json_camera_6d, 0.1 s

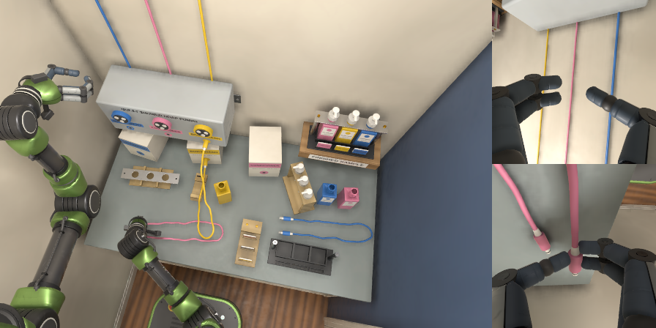R -424 280 1316, -28 38 88, -5 91 -41, 8, tips 0 -12 125, 12 12 130, -12 14 130. L -426 -230 888, 57 -45 69, -77 -59 25, 29, tips 0 23 129, 12 -22 130, -12 -23 130. Base. Camera 2173, -1 -38 -93
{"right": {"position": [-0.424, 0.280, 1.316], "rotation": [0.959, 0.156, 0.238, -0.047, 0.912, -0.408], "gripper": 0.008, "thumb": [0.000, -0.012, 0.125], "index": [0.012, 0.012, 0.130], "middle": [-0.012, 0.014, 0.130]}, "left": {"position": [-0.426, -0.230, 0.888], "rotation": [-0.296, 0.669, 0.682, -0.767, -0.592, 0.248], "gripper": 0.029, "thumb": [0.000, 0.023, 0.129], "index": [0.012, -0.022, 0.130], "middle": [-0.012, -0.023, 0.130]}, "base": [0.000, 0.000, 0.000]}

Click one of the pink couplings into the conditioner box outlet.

{"right": {"position": [-0.423, 0.279, 1.311], "rotation": [0.959, 0.160, 0.236, -0.051, 0.911, -0.409], "gripper": 0.000, "thumb": [0.000, 0.002, 0.117], "index": [0.012, -0.002, 0.122], "middle": [-0.012, -0.001, 0.122]}, "left": {"position": [-0.426, -0.229, 0.888], "rotation": [-0.296, 0.669, 0.682, -0.767, -0.592, 0.248], "gripper": 0.029, "thumb": [0.000, 0.024, 0.129], "index": [0.012, -0.023, 0.130], "middle": [-0.012, -0.022, 0.130]}, "base": [0.000, 0.000, 0.000]}
